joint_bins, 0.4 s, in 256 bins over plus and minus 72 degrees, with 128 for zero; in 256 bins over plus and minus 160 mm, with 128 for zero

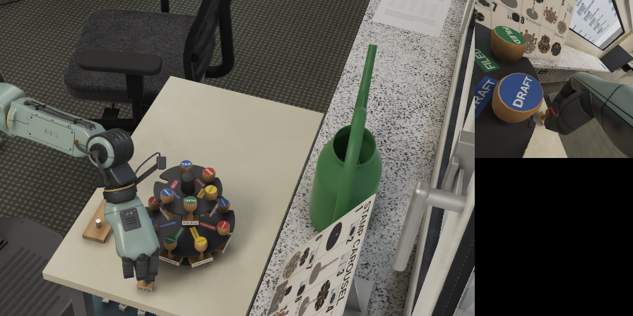R joints 1 4 91 -24 -67 43, 596 -72 799, 0 0 -100, 77 -64 0, 13, tips 19 33 149, 20 79 151, 8 52 89, -13 49 80. Torso joints 725. Camera 1156 -827 2032, -31 64 -70, 88 47 4

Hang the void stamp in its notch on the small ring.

128 128 127 129 128 128 0 128 131 126 129 123 127 128 128 126 128 128 126 128
